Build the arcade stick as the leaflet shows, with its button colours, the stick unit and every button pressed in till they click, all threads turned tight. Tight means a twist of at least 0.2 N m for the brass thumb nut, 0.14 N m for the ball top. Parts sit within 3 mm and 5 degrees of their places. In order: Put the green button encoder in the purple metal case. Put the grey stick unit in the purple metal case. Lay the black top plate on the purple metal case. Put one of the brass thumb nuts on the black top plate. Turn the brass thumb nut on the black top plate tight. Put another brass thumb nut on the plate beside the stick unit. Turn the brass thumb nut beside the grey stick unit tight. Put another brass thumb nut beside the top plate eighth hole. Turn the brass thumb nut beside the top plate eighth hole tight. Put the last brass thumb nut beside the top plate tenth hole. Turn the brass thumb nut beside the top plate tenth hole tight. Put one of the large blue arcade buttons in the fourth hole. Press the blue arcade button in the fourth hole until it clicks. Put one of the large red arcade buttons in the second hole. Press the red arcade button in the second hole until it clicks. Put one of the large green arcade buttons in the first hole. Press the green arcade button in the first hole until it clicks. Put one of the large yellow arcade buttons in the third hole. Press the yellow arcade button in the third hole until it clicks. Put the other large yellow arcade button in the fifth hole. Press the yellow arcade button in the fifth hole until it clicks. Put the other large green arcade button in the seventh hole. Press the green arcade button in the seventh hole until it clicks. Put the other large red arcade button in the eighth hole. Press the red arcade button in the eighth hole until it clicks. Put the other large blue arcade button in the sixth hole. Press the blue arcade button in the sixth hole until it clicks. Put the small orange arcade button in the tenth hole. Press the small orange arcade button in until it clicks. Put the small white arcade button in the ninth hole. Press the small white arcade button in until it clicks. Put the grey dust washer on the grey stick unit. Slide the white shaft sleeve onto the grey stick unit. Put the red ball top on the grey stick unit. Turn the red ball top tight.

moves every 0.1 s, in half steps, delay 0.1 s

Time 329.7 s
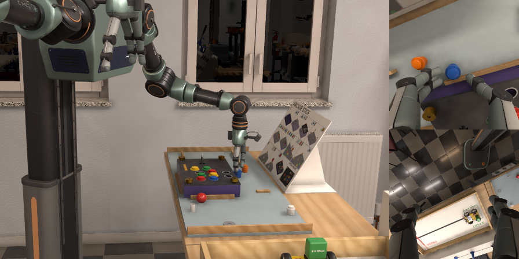C513 R464527519500600500531500595126t500425646i512574647m488574647e392496501 L544648726499600500475500403041t500529646i512471647m488472647e469570741

L498516501t500499500i500501500m500502500
Lt500495498i500504499m500505498
Lt500491497i500506498m500506497
Lt500488496i500509497m500509497
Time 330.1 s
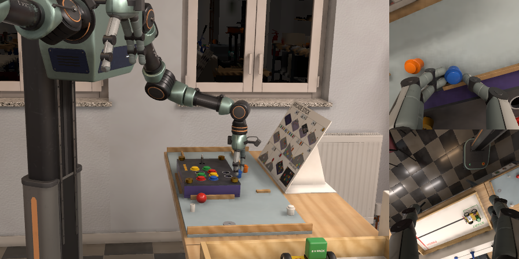C513 R464527519500600500531500595126t500425646i512574647m488574647e392497501 L544651725500600500475500403028t500523645i512477646m488479646e469572738

Li500508498
hold
Lt500491497i500508498
hold
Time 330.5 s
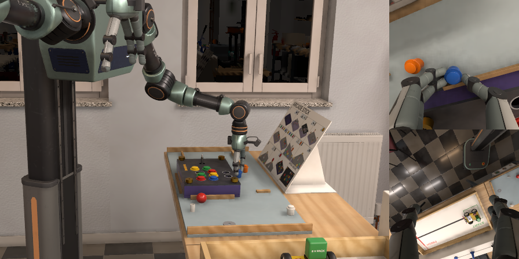C513 R464527519500600500531500595126t500425646i512574647m488574647e392497501 L544651725500600500475500403026t500521645i512478646m488480646e469572738

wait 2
L498478501
L498454501499502498500
L491430496499508498500
L477420488500518500500
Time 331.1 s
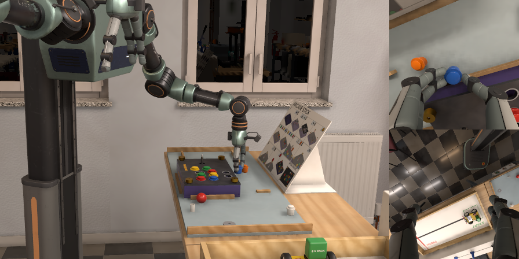C513 R464527519499600500531500595126t500425646i512574647m488574647e392497501 L544646725500600500474500403026t500521645i512478646m488480646e468570741

L448432465500544500500
L421456443498572501500
L403478428498588501500
L400486427498592501500
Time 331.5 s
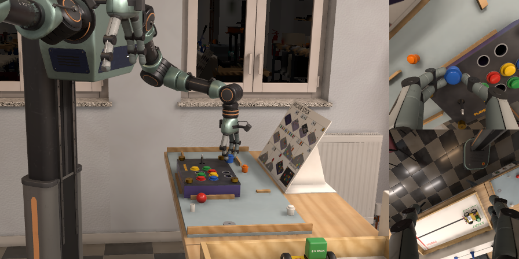C513 R464527519499600500531500595126t500425646i512574647m488574647e392497501 L533634717501600500442500419026t500521645i512478646m488480646e463561751

L404492430500588500500
L416498439500580500500
L430504447499566503500
L443510458499554503500
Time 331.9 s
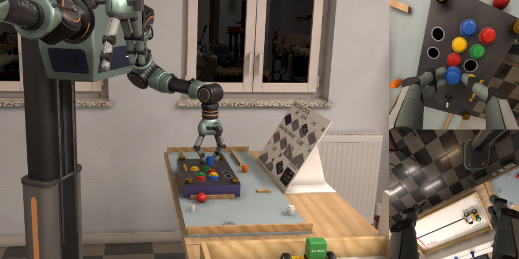C513 R464527519499600500531500595126t500425646i512574647m488574647e392496501 L515633703501600500406501466026t500521645i512478646m488480646e452563750

L460518474500536500500
L478522485500520500500
L490516494
L497506499
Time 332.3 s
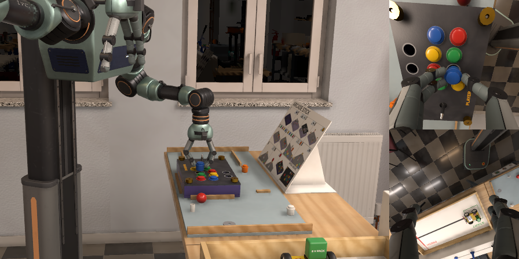C513 R464527519500600500531500595126t500425646i512574647m488574647e392496501 L507637698500600500401500488026t500521645i512478646m488480646e442570742

hold
hold
hold
hold
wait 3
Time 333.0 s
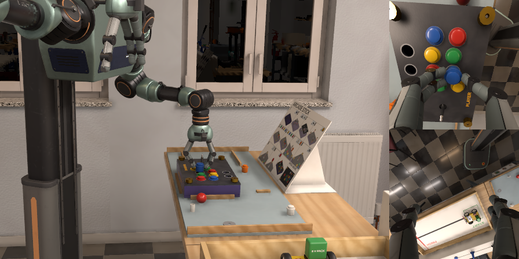C513 R464527519500600500531500595126t500425646i512574647m488574647e392496501 L507637698500600500401500488026t500521645i512478646m488480646e441571741

hold
hold
L499500503
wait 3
L501502502
L502504504
L500508504
L498508505
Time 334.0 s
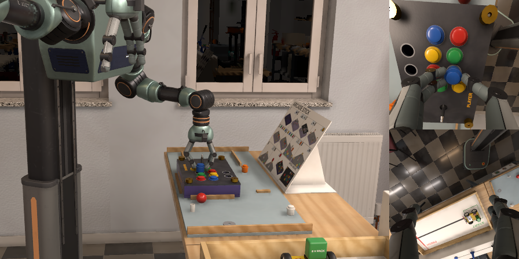C513 R464527519500600500531500595126t500425646i512574647m488574647e392496501 L508638698500600500401500488026t500521645i512478646m488480646e441571741

L497506506
L497504504
L498510501
L499514498
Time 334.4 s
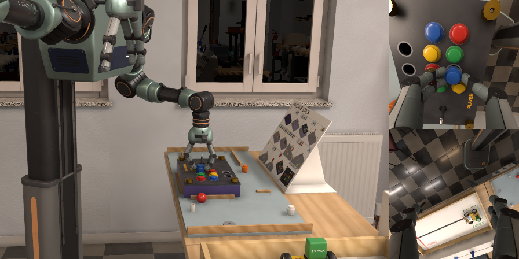C513 R464527519500600500531500595126t500425646i512574647m488574647e392496501 L508639699500600500401500488026t500521645i512478646m488480646e441571741

L500512500
L498504501
hold
hold
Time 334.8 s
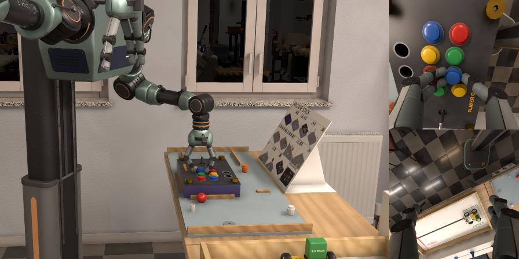C513 R464527519500600500531500595126t500425646i512574647m488574647e392496501 L508641699500600500401500488026t500521645i512478646m488480646e440572739

Lt500495499i500505499m500503500
L498496501t500501500i500501500m500501500
L498494501t500502500i500498500m500499500
L501488502t500503500i500497500m500497500
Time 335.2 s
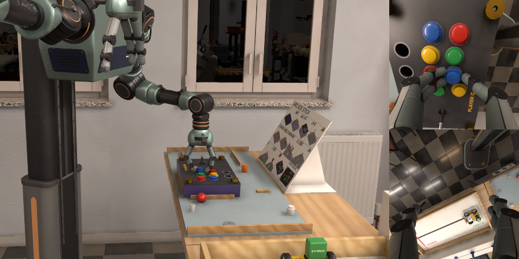C513 R464527519500600500531500595126t500425646i512574647m488574647e392496501 L508641699500600500401500488028t500523645i512478646m488479646e440572739

L504478503501500493500t500503500i500496500m500496500
L510468501502500483500t500507500i500493500m500492500
L527472503503500476500m500493500
L541482505503500476500t500505500m500494500
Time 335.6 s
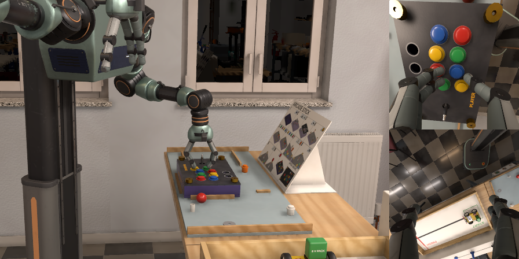C513 R464527519499600500531500595126t500425646i512574647m488574647e392496501 L510636699508600501401508488038t500528645i512472646m488474646e440570742

L534502504502500483500
L514516501
L501524502
L498520501
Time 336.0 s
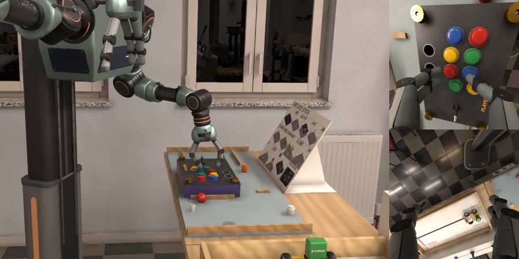C513 R464527519500600500531500595126t500425646i512574647m488574647e392496501 L516637699517599502402517488045t500531645i512469646m488470647e440570742

L499516503
Lt500503502
L502514504
Lt500505503
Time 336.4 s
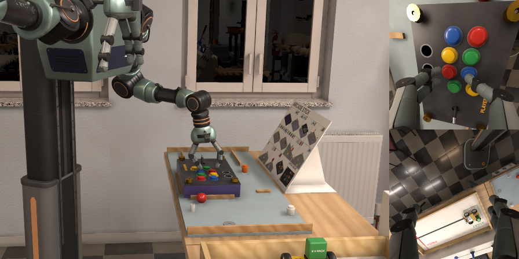C513 R463527519500600500531500595126t500425646i512574647m488574647e392496501 L515638699516599502402517488042t500529644i512469646m488469647e439571740

L505512504500500500500t500510503i500496500m500496500
L514498513497498515500t500513502i500494500m500494500
L527486528495494528500t500515502i500495500m500495500
L548484554496490525500
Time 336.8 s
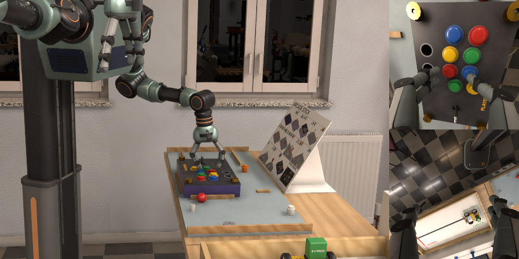C513 R463528519500600500531500595126t500425646i512574647m488574647e392497501 L516637700509600501401509488054t500537646i512466646m488466647e442571741

L564492574498486513500t500500499
L575502591500484504500t500496499
L578504596500482500500t500495499
L583506600499482498500
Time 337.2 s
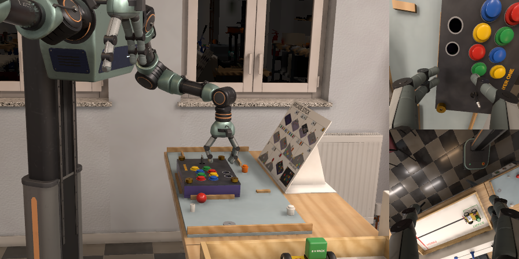C513 R464527519499600500531500595126t500425646i512574647m488574647e392496501 L530637716499600500402499478058t500540646i512464646m488464646e459564750

L583508600501482497500
L577510590502484499500
L566512578502486499500
L548512558500490500500
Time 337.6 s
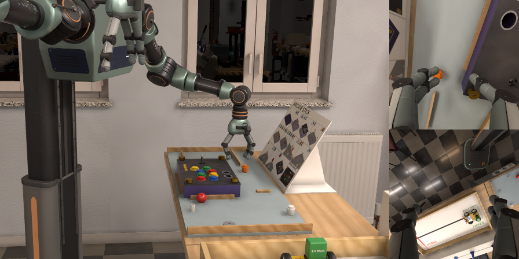C513 R464527519500600500531500595126t500425646i512574647m488574647e392496501 L546639735500600500406499466057t500538645i512464646m488464646e470561750

L532510542501492497500
L516504521
L504500507502498499500
hold
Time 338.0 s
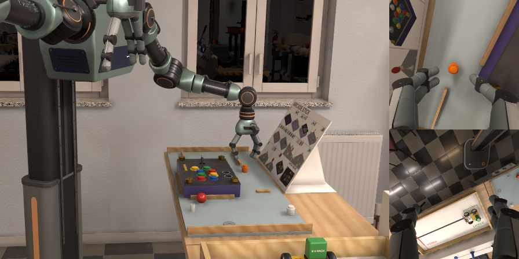C513 R464527519500600500531500595126t500425646i512574647m488574647e392497501 L553641742500600500408500462057t500538645i512464646m488464646e475562747

hold
hold
hold
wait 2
L496516500t500492500i500508500m500508500
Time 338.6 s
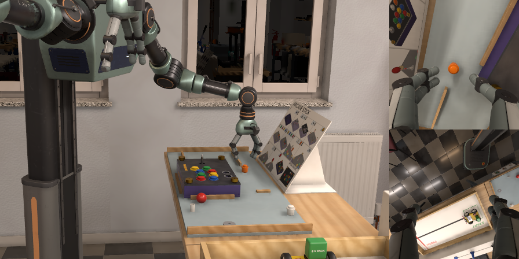C513 R464527519499600500531500595126t500425646i512574647m488574647e392497501 L553641742500600500408500461057t500538645i512464646m488464646e476562746

L497536499t500488500i500512500m500512500
L497548499t500488500i500512500m500512500
L500544500t500488500i500512500m500512500
L498530501t500488500i500512500m500512500
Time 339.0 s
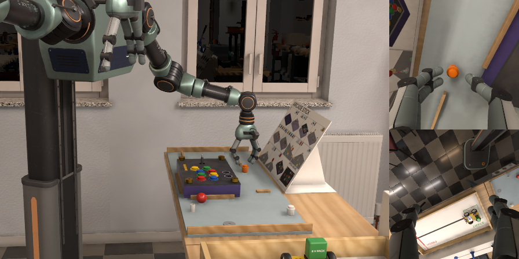C513 R464527519500600500531500595126t500425646i512574647m488574647e392497501 L552647742500600500408500461038t500528645i512474646m488474647e476565742

L498516501t500497500i500501500m500501500
L498504501t500496499i500503499m500504499
Lt500493497i500505498m500505498
Lt500489496i500508497m500509497
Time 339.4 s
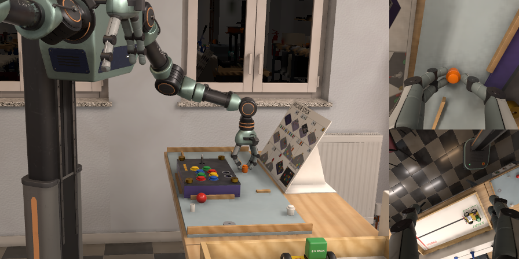C513 R464527519499600500531500595126t500425646i512574647m488574647e392497501 L553651742500600500408500461023t500521646i512480646m488480647e477567740

Li500508498
Li500508498
hold
Lm500507498
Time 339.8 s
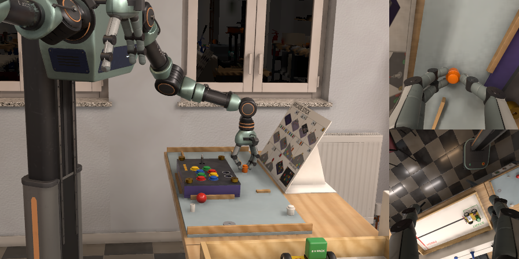C513 R464527519500600500531500595126t500425646i512574647m488574647e392497501 L553651742500600500408500461019t500519645i512482646m488482646e477568740

hold
hold
L497478495
L490458482500502500500
L481448458499508498500
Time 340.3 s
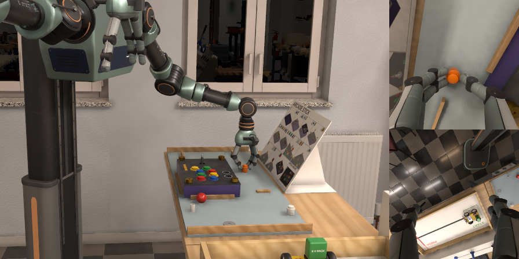C513 R464527519499600500531500595126t500425646i512574647m488574647e392497501 L552650742500600500408500461019t500519645i512482646m488483646e477567741

L470446434500512500500
L462446411500514500500
L459450397500514500500
L457466389498516501500
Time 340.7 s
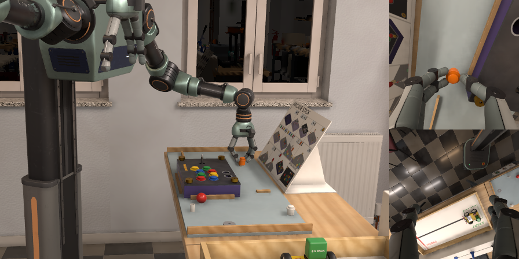C513 R464527519499600500531500595126t500425646i512574647m488574647e392497501 L548639729501600500405501468019t500519645i512482646m488483646e471565745

L455480385498518501500
L456490392498518501500
L459492401500516500500
L466496414500512500500
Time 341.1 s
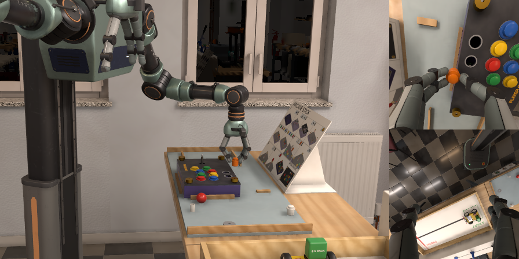C513 R464527519499600500531500595126t500425646i512574647m488574647e392496501 L539635706501600500402501480019t500519645i512482646m488483646e465573737

L473502430501510502500
L481512453
L488518475498504501500
L493516492
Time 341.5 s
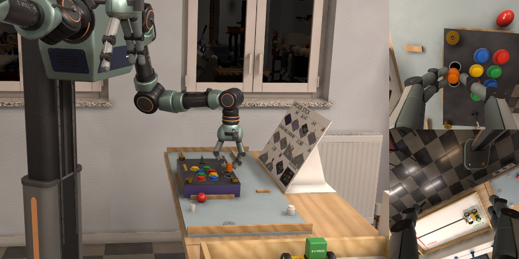C513 R464527519500600500531500595126t500425646i512574647m488574647e392496501 L533635691500600501401500487019t500519645i512482646m488483646e460583723

hold
hold
hold
L498498501
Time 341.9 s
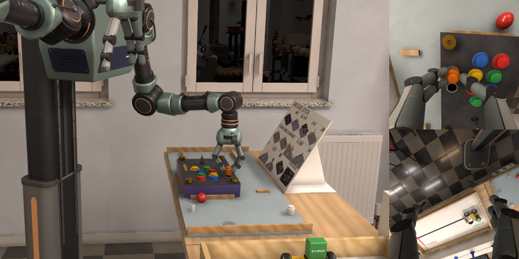C513 R464527519500600500531500595126t500425646i512574647m488574647e392497501 L533637690500600500401500488019t500519645i512482646m488483646e459583721

hold
hold
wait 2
L501502502
L503504501
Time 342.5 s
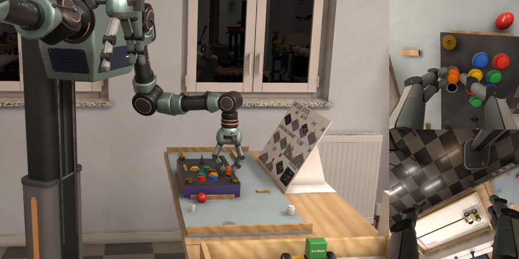C513 R464527519500600500531500595126t500425646i512574647m488574647e392497501 L533637690500600500401500488019t500519645i512482646m488483646e459583721

L501506502
L498508505
hold
L497504504
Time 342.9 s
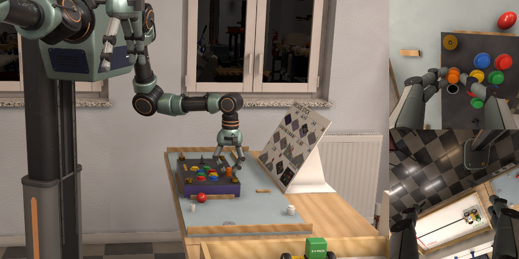C513 R464527519500600500531500595126t500425646i512574647m488574647e392497501 L533639690500600500401500488019t500519645i512482646m488483646e459584721

L498508501
L498516501
hold
L500504500
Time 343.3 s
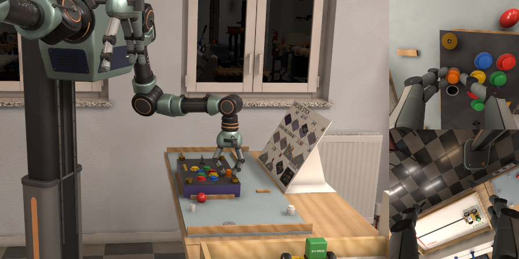C513 R464527519500600500531500595126t500425646i512574647m488574647e392497501 L533641691500600500401500488019t500519645i512482646m488483646e459584720

hold
hold
L498498501t500494498i500506498m500505499
L498496501t500498499i500502499m500502499
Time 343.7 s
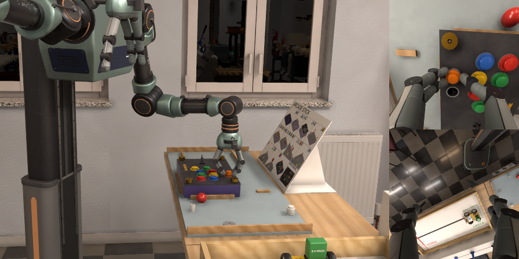C513 R464527519500600500531500595126t500425646i512574647m488574647e392497501 L533641691500600500401500488019t500519645i512482646m488483646e459584720

L498494501t500501500i500499500m500499500
L498488501502500499500t500502500i500498500m500498500
L501476502502500492500t500503500i500497500m500497500
L508466502503500485500t500504500i500496500m500496500
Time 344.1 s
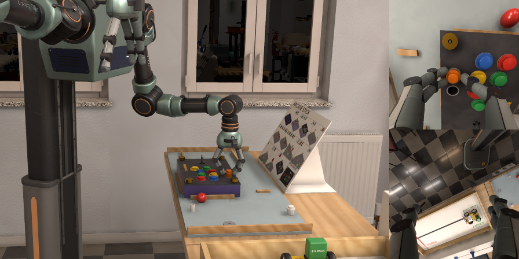C513 R464527519499600500531500595126t500425646i512574647m488574647e392497501 L533640690501600500401501488023t500521645i512480646m488481646e459584720

L523470505503500476500t500507500i500493500m500492500
L538484507502500474500
L529504507502500483500i500495500
L514518504t500502500
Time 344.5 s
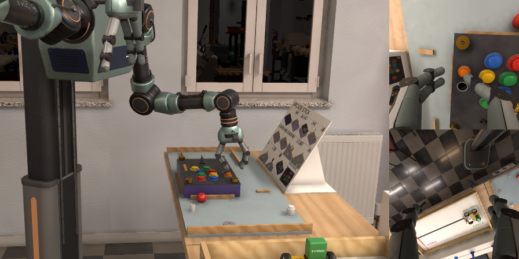C513 R464527519500600500531500595126t500425646i512574647m488574647e392497501 L539635691516599502402516488036t500527645i512474646m488474646e457583722

L501524502
L498520501
L498516501t500501501
hold
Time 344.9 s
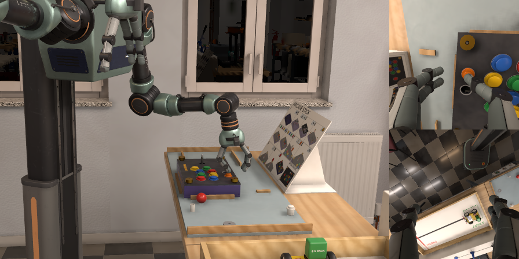C513 R463527519500600500531500595126t500425646i512574647m488574647e392496501 L539638691517598503402517488037t500527644i512472646m488473646e457584721

Lt500504502
hold
L504512503498500501500t500510503i500495500m500495500
L511500499497500515500t500515502i500492500m500491500
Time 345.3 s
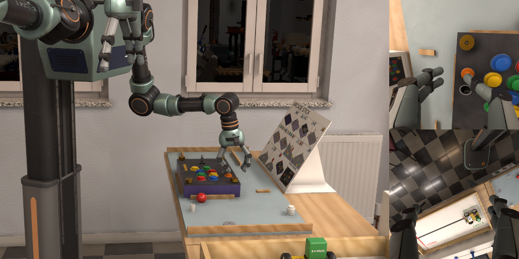C513 R463527519500600500531500595126t500425646i512574647m488574647e392497501 L540638691517599503402517488038t500527644i512472646m488473646e457584720

L523488492497500527500t500517502
L546486479497502524500t500516501i500495500
L567490468499502514500t500502500
L582500457498502505500t500496499
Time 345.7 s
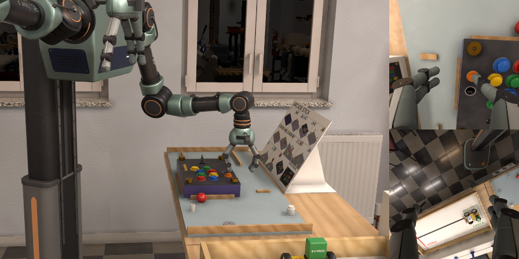C513 R464527519499600500531500595126t500425646i512574647m488574647e392497501 L546637688502600500401502489062t500544646i512465646m488464646e468584716

L590506452498504501500t500494499
L594510451500504500500
L590510452502504499500t500498500
L578508459
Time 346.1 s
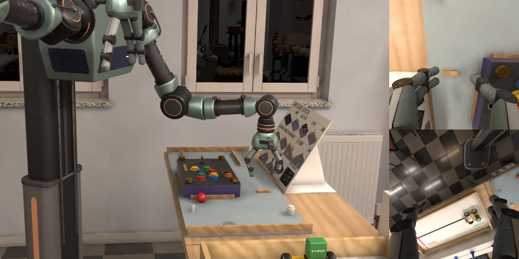C513 R464527519500600500531500595126t500425646i512574647m488574647e392497501 L565638678499600500400499491057t500538645i512464646m488464646e486582700

L556504474501502497500
L530502488
L510500497
L497498504499500498500
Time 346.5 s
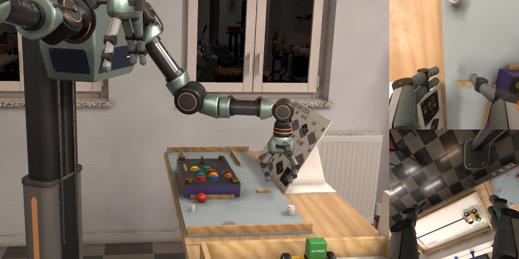C513 R465527519499600500531500595126t500425646i512574647m488574647e392497501 L575640673500600501400500492057t500538645i512464646m488464646e497575690

hold
hold
hold
B502495503
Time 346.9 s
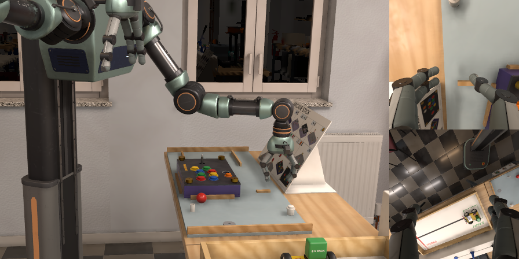C513 R464527519500600500531500595126t500425646i512574647m488574647e392497501 L575640673500600500400500492057t500538645i512464646m488464646e497575691

B506486508
B511474514
B516464519
B521455524
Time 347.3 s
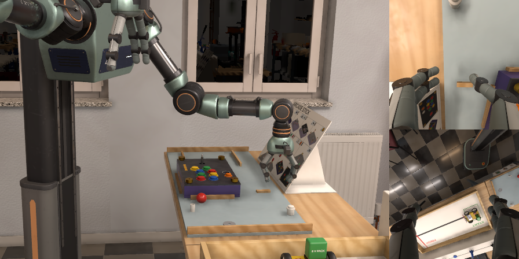C513 R468527515500600499529501596126t500425646i512574647m488574647e395497496 L575640672500600500401500490057t500538645i512464646m488464646e497575687

B524448528
B527441532
B528438533
B530435535
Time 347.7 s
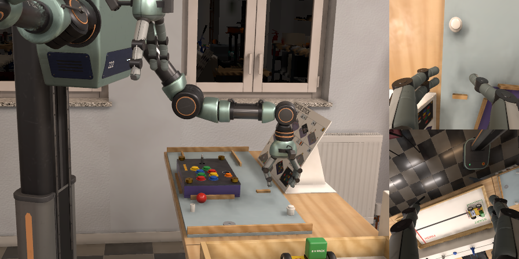C513 R481528494499600500521500598126t500425646i512574647m488574647e409496472 L575640659500600500402500482057t500538645i512464646m488464646e496575671

B529437534
B529439534
B527442532
B525446529
